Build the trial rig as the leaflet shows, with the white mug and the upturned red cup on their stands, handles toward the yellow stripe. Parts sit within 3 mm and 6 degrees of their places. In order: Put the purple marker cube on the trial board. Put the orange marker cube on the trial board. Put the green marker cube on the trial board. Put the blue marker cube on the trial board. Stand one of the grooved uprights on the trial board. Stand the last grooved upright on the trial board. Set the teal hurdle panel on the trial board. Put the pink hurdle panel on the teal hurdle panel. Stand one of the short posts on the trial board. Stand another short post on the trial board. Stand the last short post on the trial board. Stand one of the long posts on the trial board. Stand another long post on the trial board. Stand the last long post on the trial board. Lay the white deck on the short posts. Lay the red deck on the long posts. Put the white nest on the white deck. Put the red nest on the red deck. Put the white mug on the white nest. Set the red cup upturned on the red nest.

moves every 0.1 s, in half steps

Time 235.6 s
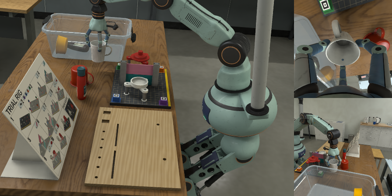C532 R452677661499600499430499428071t500456646i537521646m463521646e528600624

R529408469
R542418455
R554436444
R563456433
R569476427
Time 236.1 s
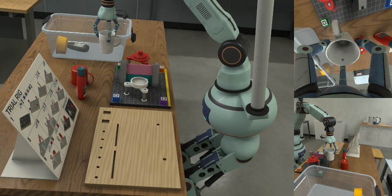C532 R465660646499600500430499428071t500456646i537521646m463521646e541578614

R571488424
R573496423499500497500
R573498423
R573498423
R573496423
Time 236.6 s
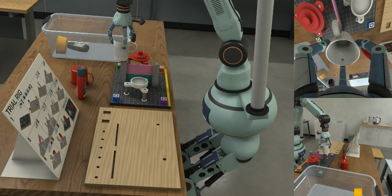C532 R485659626499600500430499428071t500456646i537521646m463521646e558562602

R572500425501500498500
R571506424
R569516427
R563530436
R548540450
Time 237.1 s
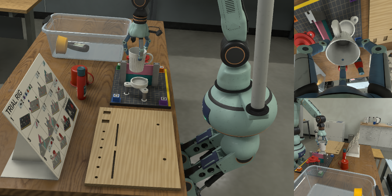C532 R503664606499600501430500428070t500456646i537521646m463521646e574554594

R529544469i479487494m522490494
R514538485
R505526496
R501514498
R500508500
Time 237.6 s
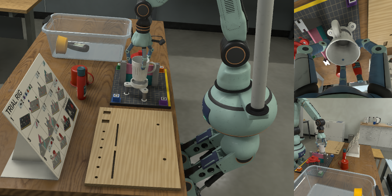C532 R506672603500600500430500428071t500456646i538521646m463521646e573555593

R500504500
hold
hold
R502508501
R502516501
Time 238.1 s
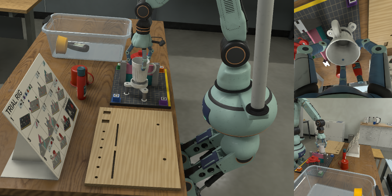C532 R506673603500600500430500428071t500456646i538521646m463521646e572555593

R502516501
R500512500
R500512500i478488494m521488494
R500514500
R500512500
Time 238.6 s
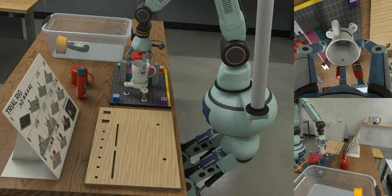C532 R506677603500600500430500428070t500456646i537521646m463521646e569556594

R500510500
hold
R500502500
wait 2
Rt500509499i489494498m511494498
Rt500501500i499500500m500500501
Rt500498500i502501500m498501500
Rt500496500i503502500m497502500
R500502500498502499500t500490500i509505500m491505500
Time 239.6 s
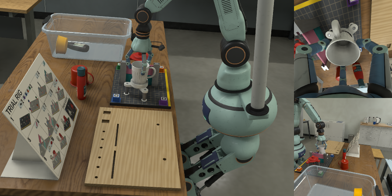C532 R506678603500600500430500429077t500453646i540523646m460522647e568557594

Rt500485500i513508500m487508500
R500500500500500500500t500489500i510506500m490506500
Rt500495500
hold
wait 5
R500488500
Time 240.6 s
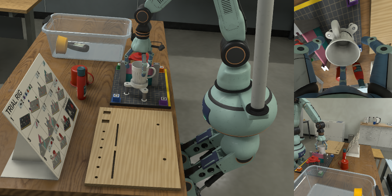C532 R506678603500600500430500429102t500441647i551529646m449529647e568557594

R500470500
R490454505
R469444509
R443454516500504500500
R417484524500508500500
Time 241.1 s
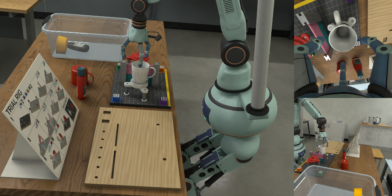C532 R500667605500600500429500430102t500441647i551530646m449529647e570556594

R401510531500510500500
R400524532500510500500
R401530531502510501500
R401532531502512501500
R402532529501512503500
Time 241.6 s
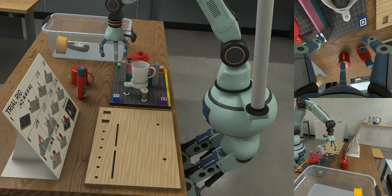C532 R473672614501600500422501437102t500441647i551530646m449529647e547569599

R401532531501512503500
R401532531501512503500
R402534529501512503500
R405536528501510503500
R409538529501510503500
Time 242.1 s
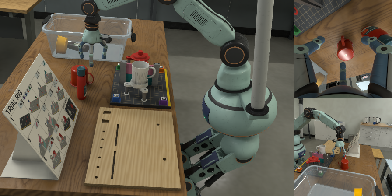C532 R447680622501600500416501446102t500441647i551530646m449529647e527592605

R420538526499508502500
R441534520499504502500
R463528510501502503500
R481522505
R492514502
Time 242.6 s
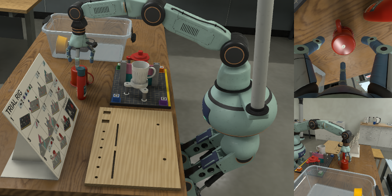C532 R433688626501600500414500449102t500441647i551530646m449529647e517614609

R494508501
hold
hold
R500500500
hold
hold
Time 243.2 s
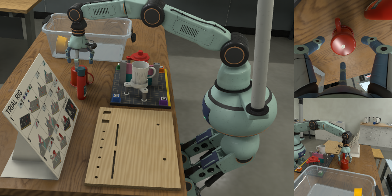C532 R432689626500600500414500449102t500441647i551530646m449529647e517616609

R501518498500502500500
R503536499500504500500
R503542499
R500536500
R500526500
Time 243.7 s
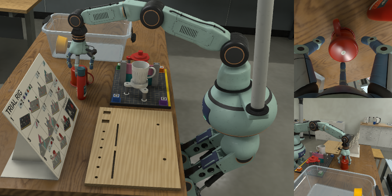C532 R433697626500600500413500451102t500441647i551530646m449529647e516618609

R500518500
hold
hold
hold
Rt500508500i495497500m504498500
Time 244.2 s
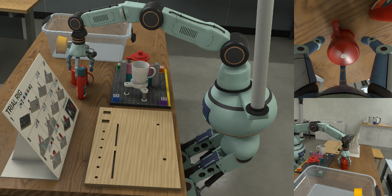C532 R433700626500600500413500451102t500441647i551529646m449529647e516619609

hold
Rm504498500
Rt500501500i495497500m504498500
Ri495497500m504498500
Rt500495500i495497500m504498500
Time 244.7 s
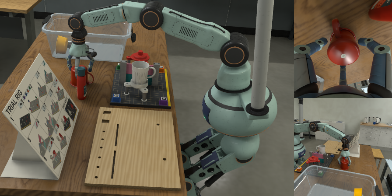C532 R433700626500600500413500451087t500447647i543525646m455526647e516619609

Ri495497500m504498500
Ri496497500m504498500
Ri496497500m504498500
Ri496498500m504497500
Ri496498500m504497500
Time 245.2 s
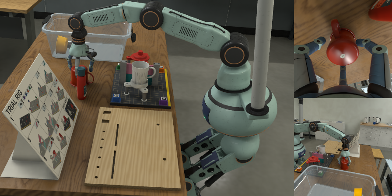C532 R433700626500600500413500451083t500443647i539522646m459523647e516619609

Rt500502500i499500500m501499500
Rt500507500i493497499m507497499
Rt500513499i486492497m515493497
Rt500518498i478488494m522488494
Rt500514498m522489494
R500500500
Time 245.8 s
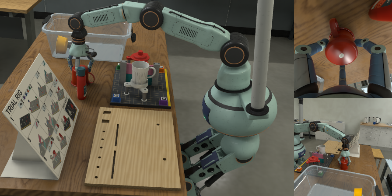C532 R433700626500600500413500451072t500452646i537519646m461520646e516619609

Ri479491494
R500490500
R500472500
R506448501m521491495
R516424505500498500500
R530412512500496500500
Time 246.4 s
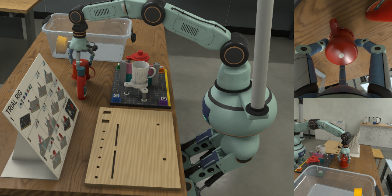C532 R434689627500600500413500450072t500452646i537519646m462520646e518612609

R546412517500492500500
R562422522500490500500
R575434527500490500500
R584446531499490497500
R591458535499490497500
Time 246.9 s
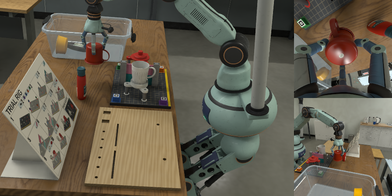C532 R452670633499600500418499443072t500452646i537519646m462520646e533586609

R592466534499490497500
R592466534501490498500i478492494m522492495
R591466535501490498500
R592466534499490497500
R594468535499490497500
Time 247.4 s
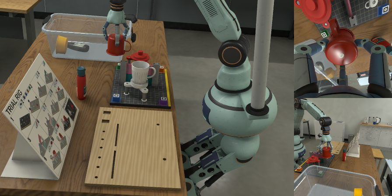C532 R477661642499600500424499435072t500453646i537519646m462520646e551568609

R596470536501490498500
R593476536500490500500
R589484534499490497500
R576498529499494497500
R555514522
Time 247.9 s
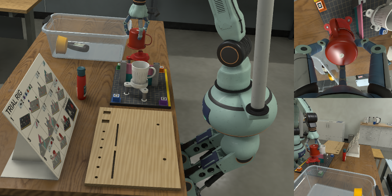C532 R502656651499600499430499429072t500453646i537519646m462520646e566559606

R532522513
R511520505501498498500
R502514501
R500508500
R500504500
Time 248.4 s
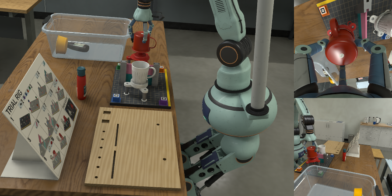C532 R506661653500600500430500428072t500453646i537519646m462520646e567559607

R500502500
hold
Ri477493494m522492494
hold
R500506500500502500500
R499516497
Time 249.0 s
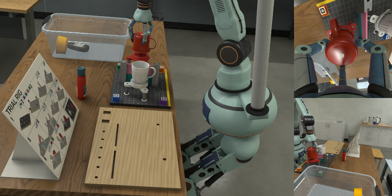C532 R506662653500600500430500429072t500453646i537520646m461520646e566559607

R499522494500502500500
R499518494
R499514497
R500510500
R500508500m523493494
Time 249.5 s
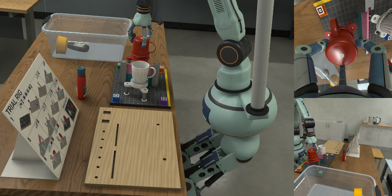C532 R505666652500600500429500429072t500453646i537520646m461520646e565560608

R500508500
R500510500
R498512499
R498514499
R500512500501502498500
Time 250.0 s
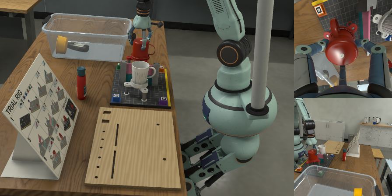C532 R505670652500600500429500429072t500453646i537520646m462521646e564560608

R500508500
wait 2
R500502500t500505500i488496498m512496498
Rt500499500i500500501m501500500
Rt500498500i502501500m498501500
Rt500496500i503502500m497502500
Rt500490500i511507500m491506500
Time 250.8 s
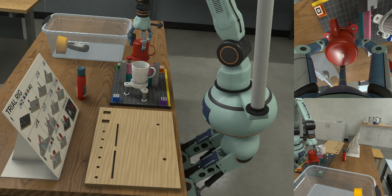C532 R505670652501600500429500430078t500450646i540521646m459522646e563561609

Rt500478500i522514500m479513500
Rt500483500i519513500m482512500
Ri512508499m488508500
Rt500498500
Ri501501500
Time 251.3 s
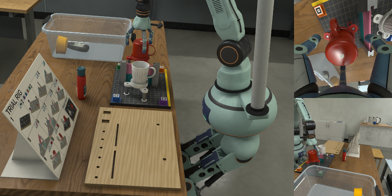C532 R505670652501600500429501430121t500431646i559534646m440534647e563561609

hold
hold
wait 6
R500490500
R500476500
R501454498
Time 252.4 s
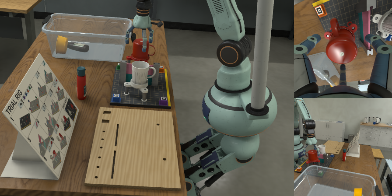C532 R505668652501600500429500430122t500431646i560535647m440534647e564560608

R503432499
R519426495
R546432486
R569450477
R578466473
